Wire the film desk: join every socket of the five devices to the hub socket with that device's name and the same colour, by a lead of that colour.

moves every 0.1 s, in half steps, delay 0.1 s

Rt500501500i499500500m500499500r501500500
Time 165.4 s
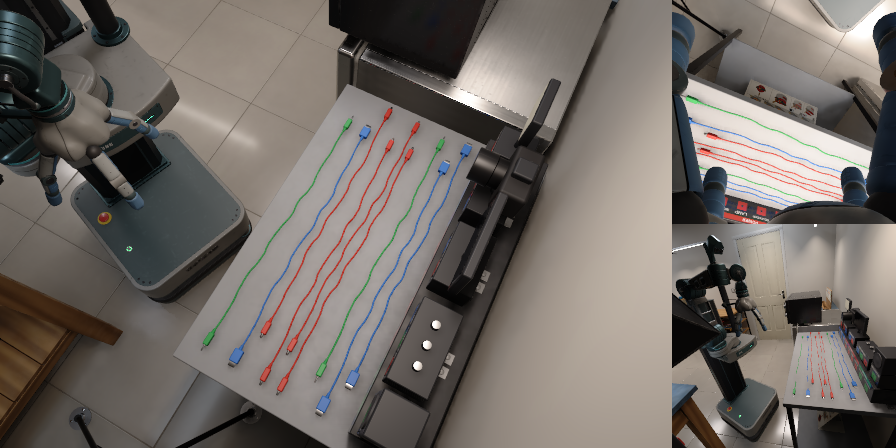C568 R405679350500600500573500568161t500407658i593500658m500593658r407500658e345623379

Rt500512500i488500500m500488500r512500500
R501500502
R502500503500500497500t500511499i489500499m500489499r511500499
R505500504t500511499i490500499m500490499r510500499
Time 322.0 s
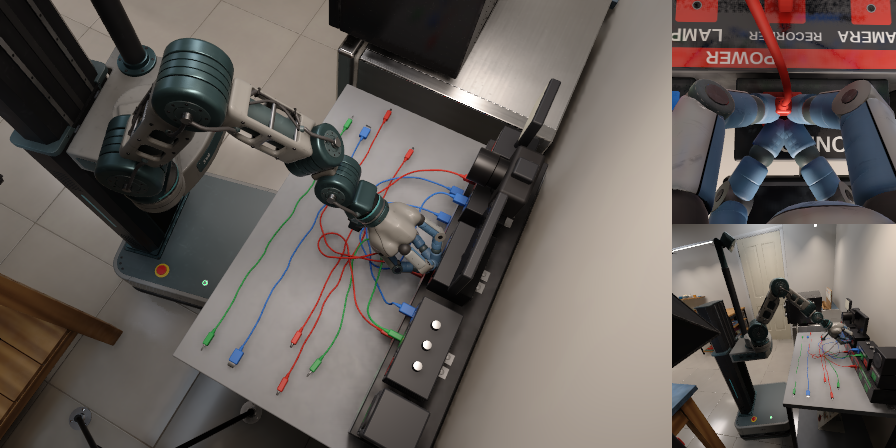C568 R549726324571561465570444544005t500484655i515500655m500508651r493500651e453636356

R496496500t500498500i502500500m500502500r498500500
R494496501t500497500i503500500m500503500r496500500
R487496505t500492500i508500499m500510502r488500502
R475494513t500489501i510500500m500513504r486500504
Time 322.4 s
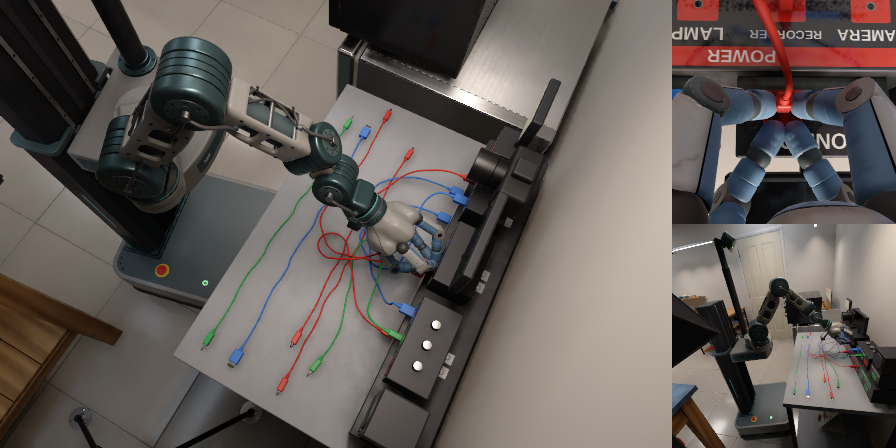C568 R548725324572560464569443544014t500479656i520500657m500512652r488500652e452636356

R454488523i511500500m500513504r486500504
R440482526500504502500t500497501i505500501m500510503r490500503
R429478518502516504500
R430478503505528506500m500504501
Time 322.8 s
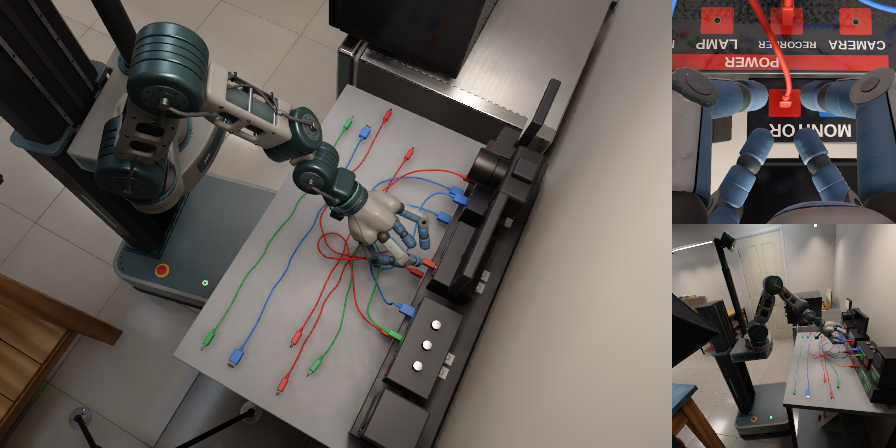C568 R538723328570561463571444543038t500470657i530500657m500526656r473500657e445632359

R445484490505534506500r498500501
R459488478505538508500
R471492471505538508500
R477492468505538506500
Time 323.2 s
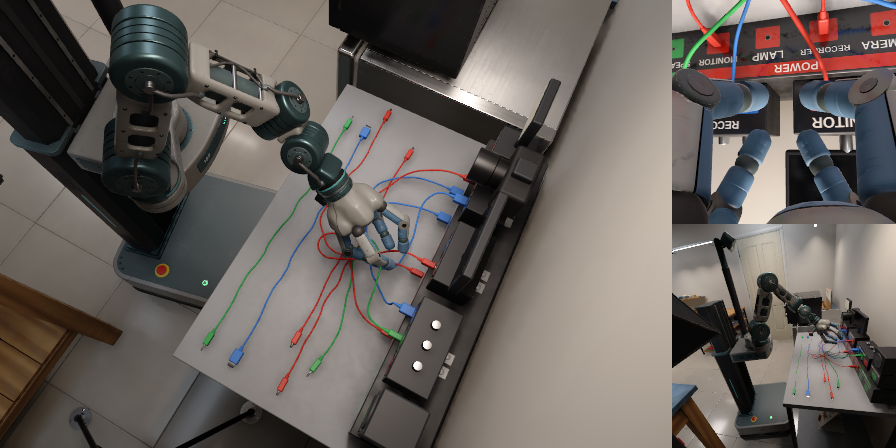C568 R526719325557565450581446522040t500470657i530500657m500529657r471500658e440628362

R478494466505538506500
R480496466505538506500
R480498464507538505500
R480500464507538505500
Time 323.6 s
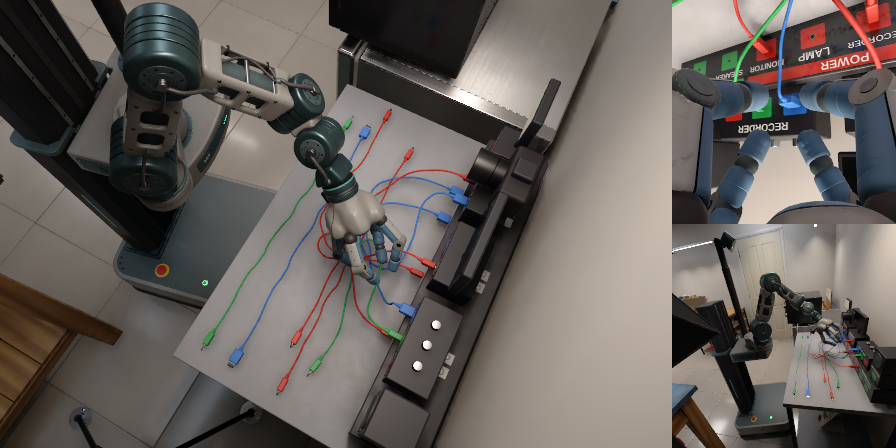C568 R521718318539569439586449497040t500470657i530500657m500529657r471500658e443629363

R480504464506538503500
R480506466506536503500
R478506464506536503500
R478508464506536501500e527518489
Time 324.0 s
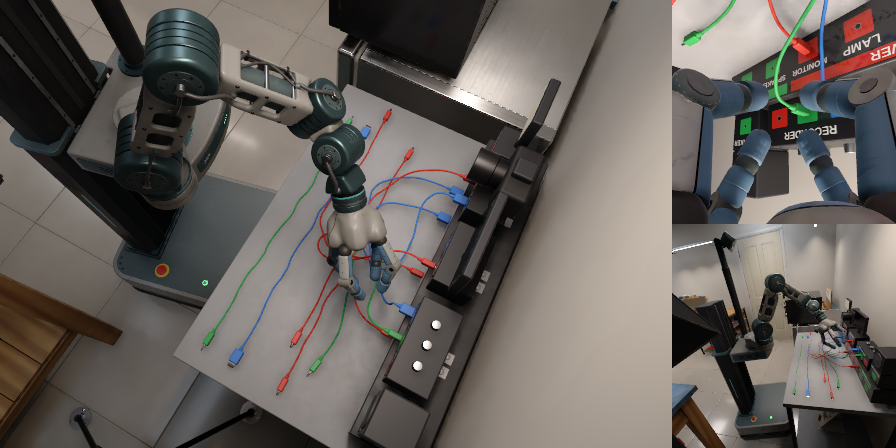C568 R516719310520573435583452471040t500470657i530500657m500529657r471500658e449630363

R480510464506538501500
R478512464508536501500
R480512466508536501500
R478512466508536499500
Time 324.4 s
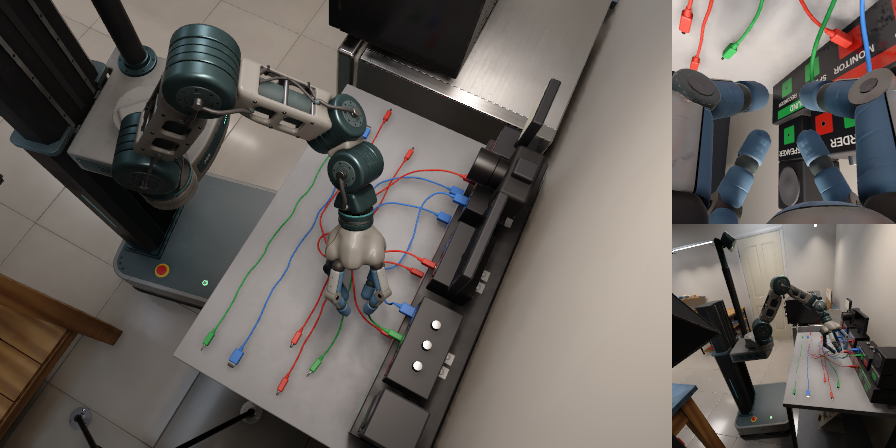C568 R511722303502577436572455447040t500470657i530500657m500529657r471500658e456634360

R478514464506536499500
R476516462506536499500
R478518464508536499500
R478518466508536497500
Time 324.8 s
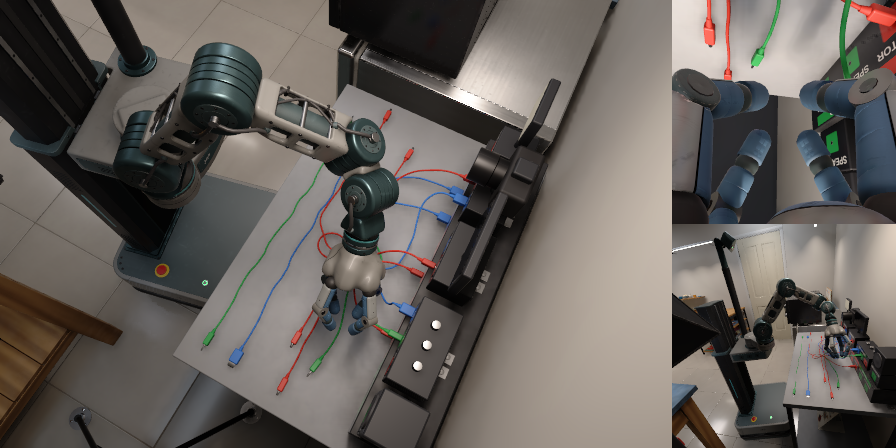C568 R506725295485580442555458428040t500470657i530500657m500529657r471500658e462638356

R478516464506536497500
R478516466506534497500
R481516472506530497500
R483514476504526498500
